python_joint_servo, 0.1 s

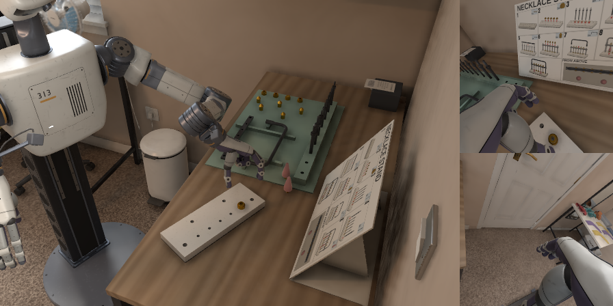R joints 91 71 -68 135 -112 103 -100, 442 -299 241, 0 0 -100, 91 -41 0, 96, tips 15 -12 123, 21 106 124, 4 106 125, -13 107 122, -28 104 102. L joints 49 38 -45 114 20 -114 108, 580 248 123, 31 -14 -94, -43 -90 0, 78, tips 15 0 124, 23 -92 125, 6 -94 125, -10 -40 66, -21 -39 59. Torso joints 636. Base. Camera 1135 -402 897, -54 57 -62, 73 68 -1
right.servo_j([1.582, 1.241, -1.193, 2.350, -1.953, 1.790, -1.738])
right.gripper.move(0.096)
right.move_thumb(0.015, -0.012, 0.123)
right.move_index(0.021, 0.106, 0.124)
right.move_middle(0.004, 0.106, 0.125)
right.move_ring(-0.013, 0.107, 0.122)
right.move_little(-0.028, 0.104, 0.102)
left.servo_j([0.859, 0.662, -0.779, 1.982, 0.343, -1.990, 1.882])
left.gripper.move(0.078)
left.move_thumb(0.015, 0.000, 0.124)
left.move_index(0.023, -0.092, 0.125)
left.move_middle(0.006, -0.094, 0.125)
left.move_ring(-0.010, -0.040, 0.066)
left.move_little(-0.021, -0.039, 0.059)
torso.move(0.636)
base.move(0.000, 0.000, 0.000)

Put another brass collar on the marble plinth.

right.servo_j([1.585, 1.238, -1.191, 2.350, -1.950, 1.795, -1.737])
left.servo_j([0.806, 0.819, -0.712, 2.012, 0.427, -1.887, 1.794])
left.gripper.move(0.056)
left.move_thumb(0.015, -0.012, 0.124)
left.move_index(0.023, -0.079, 0.125)
left.move_middle(0.006, -0.082, 0.125)
left.move_ring(-0.010, -0.040, 0.065)
torso.move(0.635)
